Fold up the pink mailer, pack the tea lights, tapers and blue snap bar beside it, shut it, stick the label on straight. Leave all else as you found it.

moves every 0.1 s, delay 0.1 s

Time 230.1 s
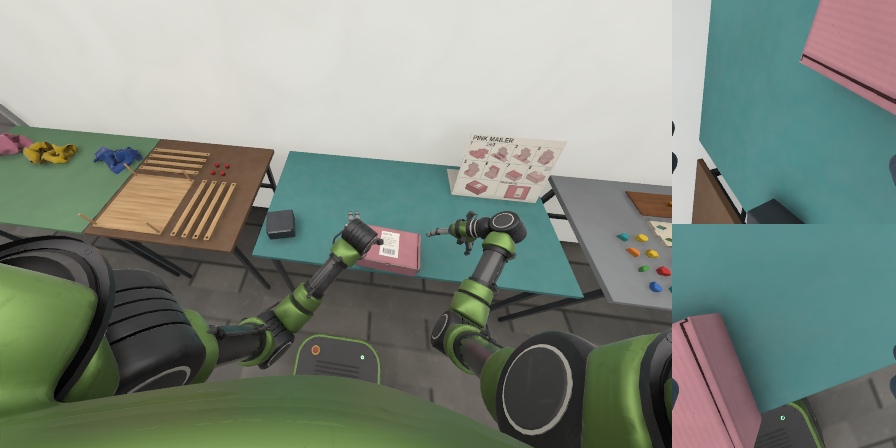C557 R609691351502599516589505455126t500425645i512574647m488574647e574650264 L518681355501566575506575434126t500575645i512426646m488426647e458654266

hold
hold
hold
hold
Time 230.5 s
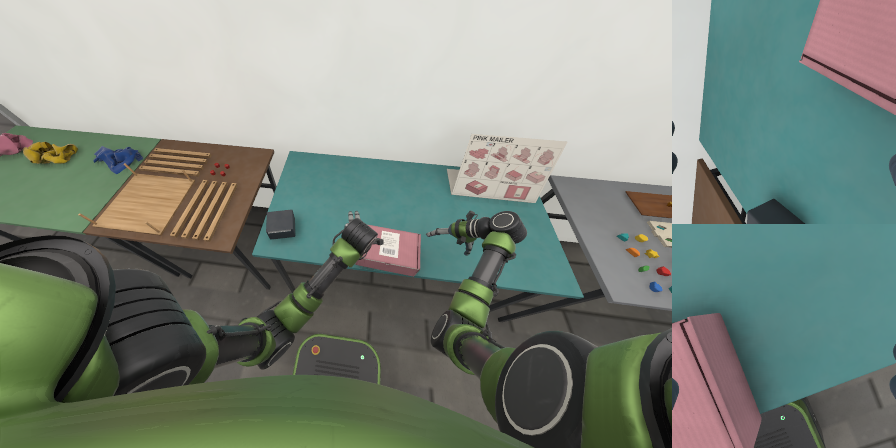C557 R609691351502599516589505455126t500425645i512574647m488574647e574650264 L518681355501566575506575434126t500575645i512426646m488426647e458654266

done
